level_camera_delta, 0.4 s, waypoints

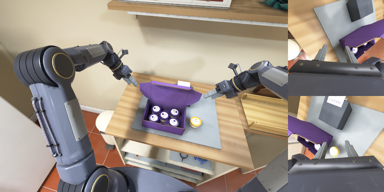R 334 494 430, -48 85 22, 86 41 29, 53. L -65 495 529, 53 85 -3, 63 -41 -66, 53. Base. Camera 662, 0 75 66, 100 0 0

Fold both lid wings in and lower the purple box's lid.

R485502488498503501500 L508501484498497500500 B500500500
